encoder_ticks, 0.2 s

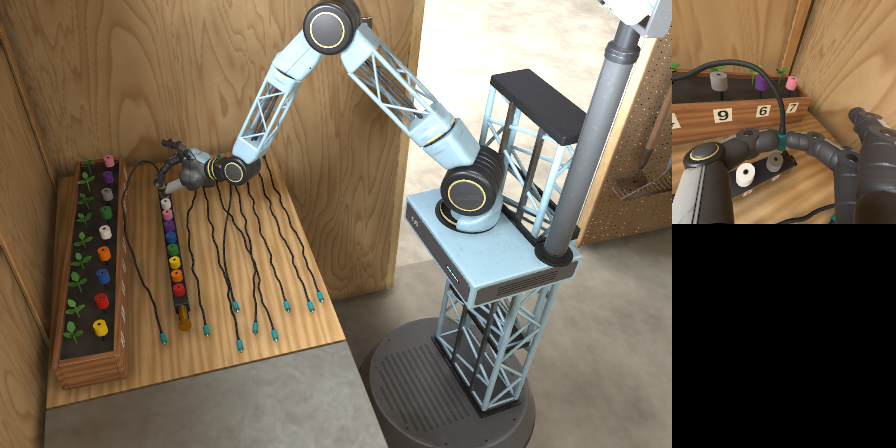R joints 44 44 13 113 11 -48 63, 765 -498 1001, 73 -61 -32, -56 -80 22, 4, tips 0 -17 157, 30 93 177, 0 10 160, -30 94 176. Torso joints 513. Base. Camera 823 1014 2073, -28 -70 -66, -93 36 2
2547,2544,2196,3330,2169,1497,2760,4,0,-17,157,30,93,177,0,10,160,-30,94,176,513,0,0,2048

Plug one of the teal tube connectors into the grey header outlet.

2591,2583,2232,3342,2088,1380,2852,0,0,6,140,30,94,177,0,-25,130,-30,94,177,513,0,0,2048
